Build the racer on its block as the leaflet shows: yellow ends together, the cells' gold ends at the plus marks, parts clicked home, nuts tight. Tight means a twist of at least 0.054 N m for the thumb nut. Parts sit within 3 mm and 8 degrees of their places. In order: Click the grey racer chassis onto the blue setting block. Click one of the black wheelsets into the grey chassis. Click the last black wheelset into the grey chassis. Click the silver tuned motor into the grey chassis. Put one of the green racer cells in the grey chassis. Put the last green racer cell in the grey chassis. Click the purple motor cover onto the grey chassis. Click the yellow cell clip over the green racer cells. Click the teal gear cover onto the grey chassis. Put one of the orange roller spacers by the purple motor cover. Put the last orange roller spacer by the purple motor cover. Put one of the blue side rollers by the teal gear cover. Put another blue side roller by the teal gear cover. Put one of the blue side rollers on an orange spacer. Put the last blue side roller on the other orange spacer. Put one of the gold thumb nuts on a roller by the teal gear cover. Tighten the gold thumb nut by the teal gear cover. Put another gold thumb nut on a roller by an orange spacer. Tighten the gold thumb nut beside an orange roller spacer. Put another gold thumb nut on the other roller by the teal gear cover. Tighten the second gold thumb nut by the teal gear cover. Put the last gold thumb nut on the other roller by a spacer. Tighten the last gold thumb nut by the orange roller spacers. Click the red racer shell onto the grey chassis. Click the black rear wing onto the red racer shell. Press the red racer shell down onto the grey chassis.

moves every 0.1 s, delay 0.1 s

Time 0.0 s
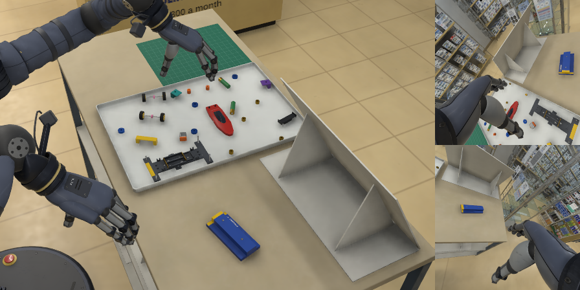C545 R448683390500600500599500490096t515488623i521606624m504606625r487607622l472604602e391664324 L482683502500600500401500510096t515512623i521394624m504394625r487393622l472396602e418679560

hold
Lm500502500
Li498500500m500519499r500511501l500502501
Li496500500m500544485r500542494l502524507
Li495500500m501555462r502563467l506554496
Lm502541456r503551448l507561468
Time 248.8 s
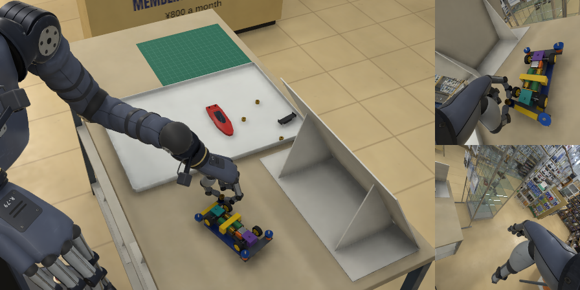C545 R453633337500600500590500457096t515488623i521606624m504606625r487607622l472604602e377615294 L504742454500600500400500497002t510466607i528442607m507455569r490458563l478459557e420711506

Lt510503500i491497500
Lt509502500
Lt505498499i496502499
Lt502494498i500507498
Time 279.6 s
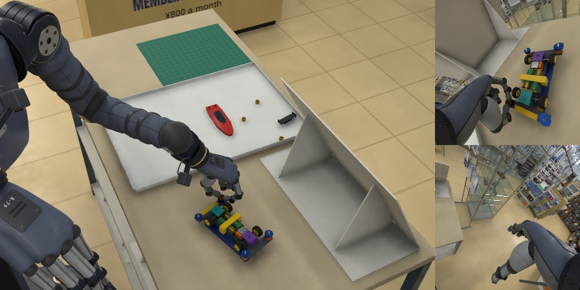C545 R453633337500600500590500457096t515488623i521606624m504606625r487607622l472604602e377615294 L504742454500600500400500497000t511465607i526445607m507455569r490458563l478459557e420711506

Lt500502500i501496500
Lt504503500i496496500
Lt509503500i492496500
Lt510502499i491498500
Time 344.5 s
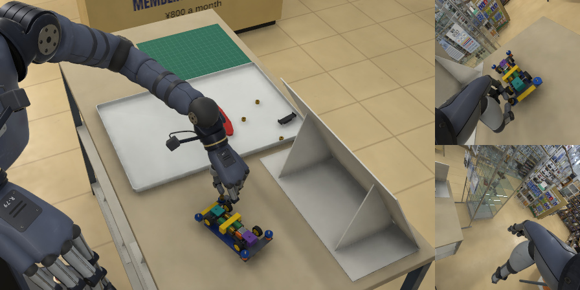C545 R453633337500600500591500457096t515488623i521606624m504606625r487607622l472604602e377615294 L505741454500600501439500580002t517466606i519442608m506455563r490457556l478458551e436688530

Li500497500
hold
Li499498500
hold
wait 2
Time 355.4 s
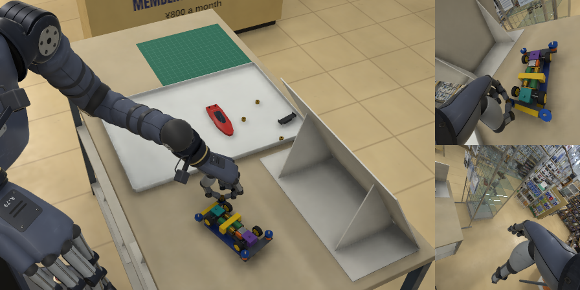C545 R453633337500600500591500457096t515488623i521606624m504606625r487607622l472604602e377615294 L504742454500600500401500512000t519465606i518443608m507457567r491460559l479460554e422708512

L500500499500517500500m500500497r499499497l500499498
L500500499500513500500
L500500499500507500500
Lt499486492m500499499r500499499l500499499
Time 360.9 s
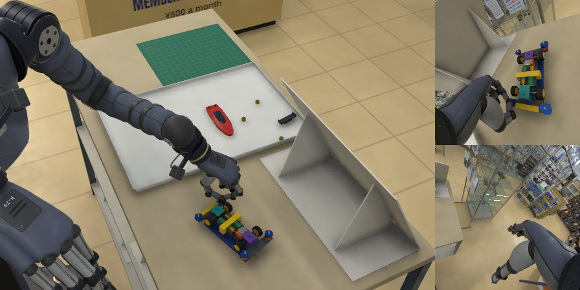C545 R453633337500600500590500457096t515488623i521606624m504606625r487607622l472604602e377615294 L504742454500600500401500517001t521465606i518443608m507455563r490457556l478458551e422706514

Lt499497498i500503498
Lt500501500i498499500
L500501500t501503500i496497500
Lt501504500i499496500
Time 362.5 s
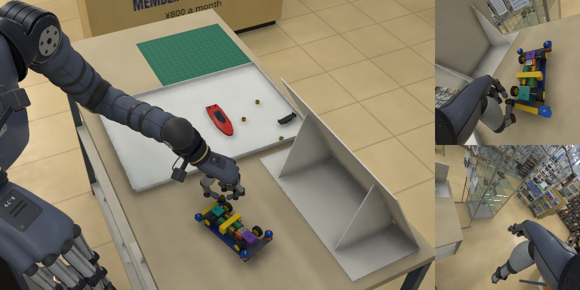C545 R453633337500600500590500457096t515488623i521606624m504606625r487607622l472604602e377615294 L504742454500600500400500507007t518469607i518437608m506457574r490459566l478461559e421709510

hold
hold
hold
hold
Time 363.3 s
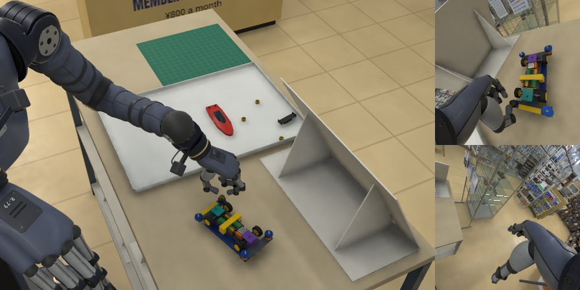C545 R453633336500600500590500457096t515488623i521606624m504606625r487607622l472604602e377615294 L504737455500600500401500514009t518470606i518435608m506457574r490460566l478461559e423707513

L509488546500508500500t500501500
L510494551500508500500
L511498553499509500500
L511500553500509500500
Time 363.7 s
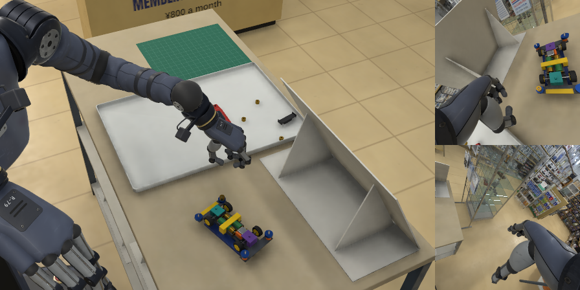C545 R453633337500600500591500457096t515488623i521606624m504606625r487607622l472604602e377615294 L509733478500600500404500528012t517472606i518434607m506457574r490460566l478461559e420693532

L511501553500509500500
L511503553500509500500
L511506553500509500500
L511508553500508500500
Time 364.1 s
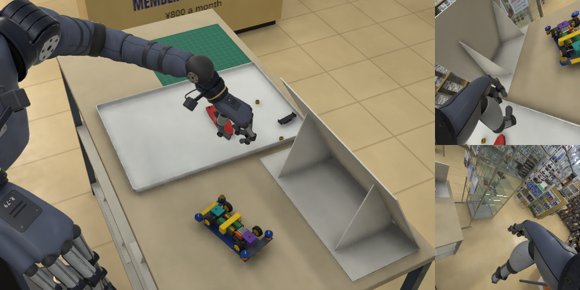C545 R453633337500600500590500457096t515488623i521606624m504606625r487607622l472604602e377615294 L514734501500600500409500540012t517472606i518434607m506457574r490460566l478461559e419680542

L510510552500508500500
L510511551500509500500
L510511549500509500500
L510510546500508500500
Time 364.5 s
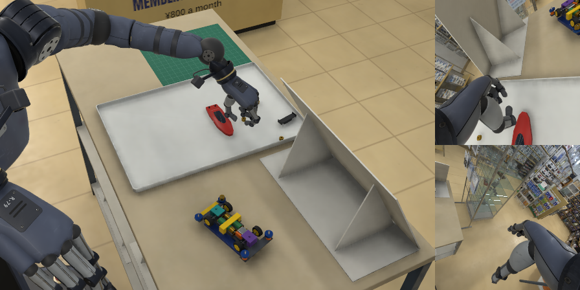C545 R453633337500600500590500457096t515488623i521606624m504606625r487607622l472604602e377615294 L518738523500600499414500552012t517472606i518434607m506457574r490460566l478461559e421676544

L507508536501506500500
L504506525501505500500
L502503512
L501501503
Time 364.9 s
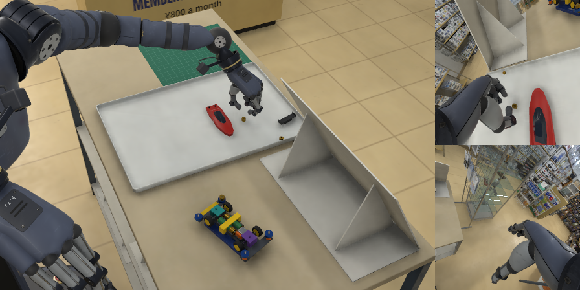C545 R453633337500600500590500457096t515488623i521606624m504606625r487607622l472604602e377615294 L521741535500600499418500558012t517472606i518434607m506457574r490460566l478461559e426677542

L500500500
hold
L500501500
L500507500
L500514500
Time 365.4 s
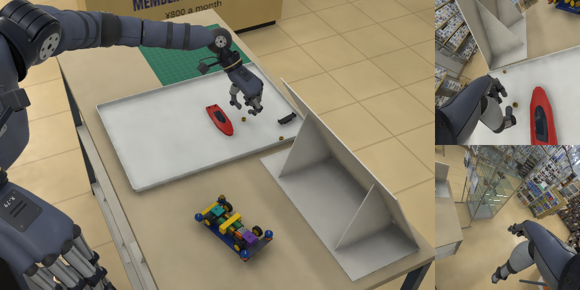C545 R453633337500600500590500457096t515488623i521606624m504606625r487607622l472604602e377615294 L521742535500600500418500558012t517472606i518434607m506457574r490460566l478461559e426677542

L500516500
L500515500
L499513500
L499511500
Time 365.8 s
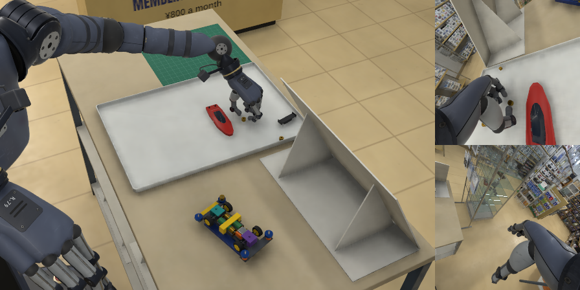C545 R453633337500600500590500457096t515488623i521606624m504606625r487607622l472604602e377615294 L521749535500600500418500558012t517472606i518434607m506457574r490460566l478461559e427681539

L500506499
hold
L500501500
Lt500496501i500503501
Li500504501
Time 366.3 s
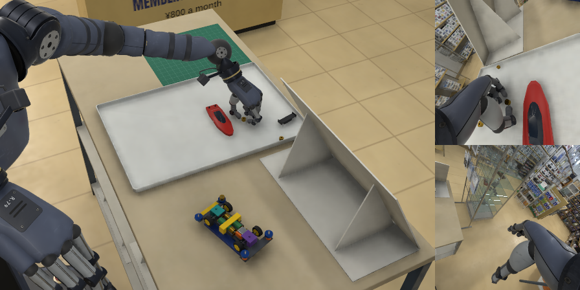C545 R453633337500600500590500457096t515488623i521606624m504606625r487607622l472604602e377614294 L521750535500600500418500557011t517472606i518434607m506457574r490460566l478461559e428682539

Lt500496500i500504501
Lt500497500i500505501
Li501505500
Lt500498500i501505500
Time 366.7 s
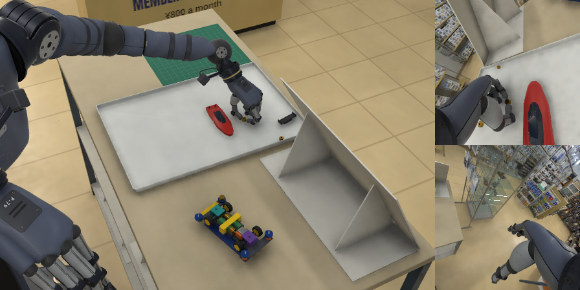C545 R453633337500600500590500457096t515488623i521606624m504606625r487607622l472604602e377615294 L521750535500600500418500557005t518468606i518438608m506457574r490460566l478461559e428682539

Li500503500
Lt500500499i500501499
Lt500498498i500503498m500500497r500500497l501500497
hold
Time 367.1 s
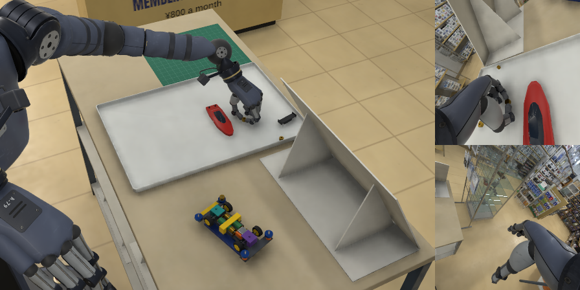C545 R453633337500600500590500457096t515488623i521606624m504606625r487607622l472604602e377615294 L521750535500600500418500557003t517467606i518441607m506457574r490460566l478461559e428682539

Lt501496498i501504499m500500497r500500497
Lt501497499m500500497r500500497l500500498
Lm500500497l500500498
L499500501m500500497r500500497l500499498
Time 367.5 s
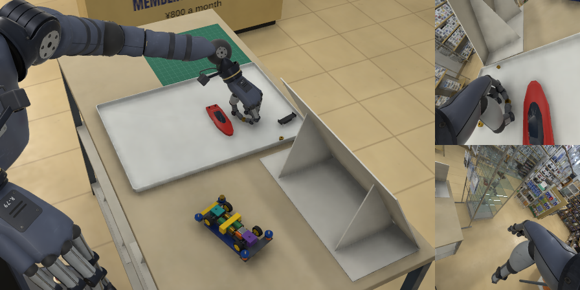C545 R453633337500600500590500457096t515488623i521606624m504606625r487607622l472604602e377615294 L521750535500600500418500557001t518466606i519442607m506457569r490460562l479461556e428682539

L499496500i500503499m500500497l501499498
L500491500
L501481498t500498499i500502499m500499498r500499499l500499499
L501475492t500499499m500499500r500498500
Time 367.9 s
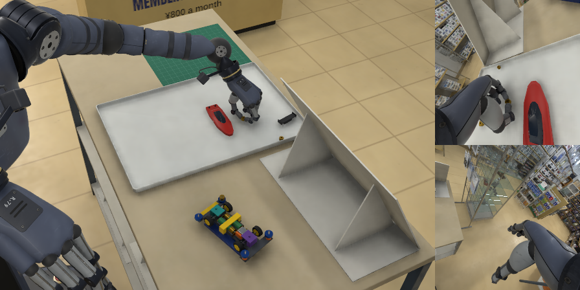C545 R453633337500600500590500457096t515488623i521606624m504606625r487607622l472604602e377615294 L521748535500600500418500557001t518466606i518442607m506457566r490460559l479460554e427680540

L502477476500501500500m500500501l500500501
L504482460500502500500m500500502
L505487450500503500500
L505489447500503500500
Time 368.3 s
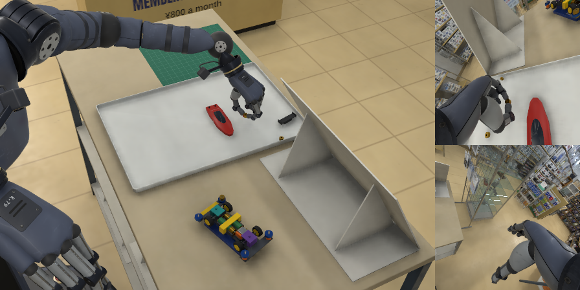C545 R453633337500600500590500457096t515488623i521606624m504606625r487607622l472604602e377614294 L522739522500600500419500559002t518466606i518442608m506456567r490458560l479460554e427677542

L505490446499503500500
L505491447499503500500
L505492447500503500500
L505493446500503500500
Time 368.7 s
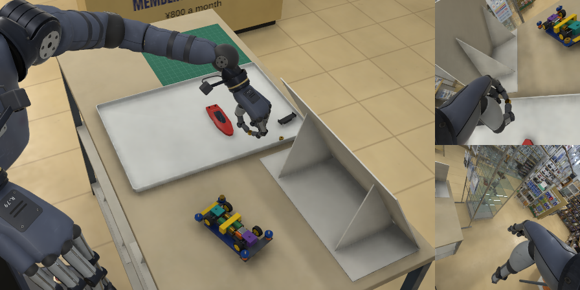C545 R453633337500600500590500457096t515488623i521606624m504606625r487607622l472604602e377614294 L524735499500600500422500563002t518466606i518442608m506456567r490458560l479460554e433677539

L505495446
L505497446499502499500
L505497446499503499500
L505498446500503500500
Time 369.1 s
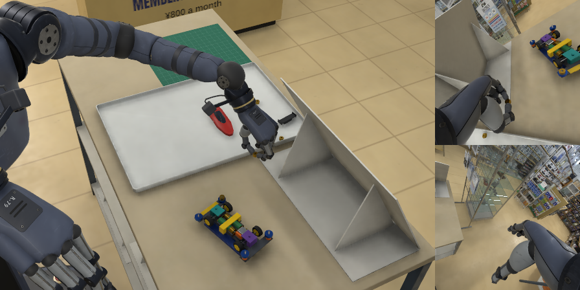C545 R453633337500600500590500457096t515488623i521606624m504606625r487607622l472604602e377614294 L526733476500600500424500565002t518466606i518442608m506456567r490458560l479460554e441684531

L505499446500503500500
L505500446499503500500
L505501447499503500500
L505501447500503500500
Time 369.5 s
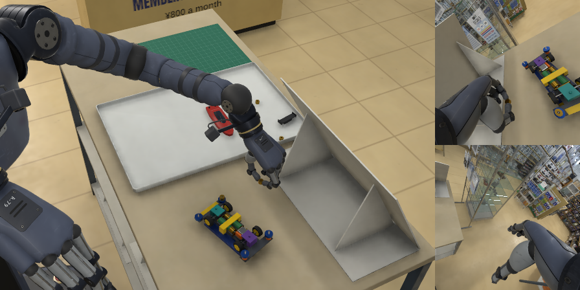C545 R453633337500600500590500457096t515488623i521606624m504606625r487607622l472604602e377614294 L528733452500600500427500569002t518466606i518442608m506456567r490458560l479460554e450691516

L504501448500503499500
L504502451500502499500
L503502461500502500500
L503501473
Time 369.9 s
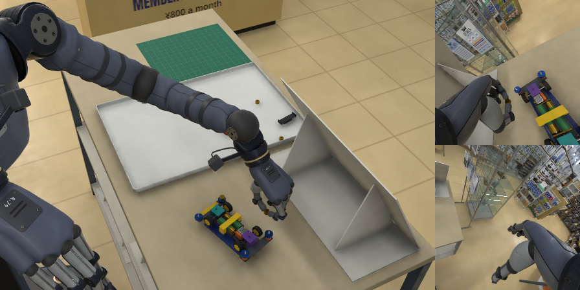C545 R453633337500600500590500457096t515488623i521606624m504606625r487607622l472604602e377614294 L530734433500600500430500571002t518466606i518442608m506456567r490458560l479460554e456695504

L501500487
L500500496
hold
hold
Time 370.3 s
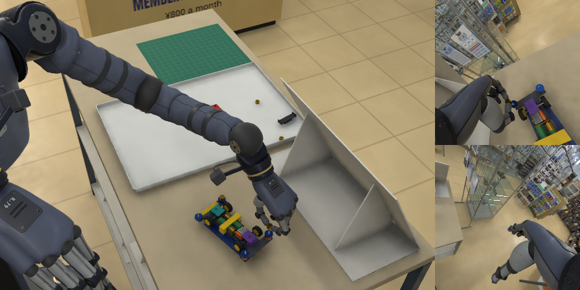C545 R453633337500600500590500457096t515488623i521606624m504606625r487607622l472604602e377614294 L531734425500600500431500572002t518466606i518442608m506456567r490458560l479460554e458695498

L500506501
L500511501
L500511500
L500507500
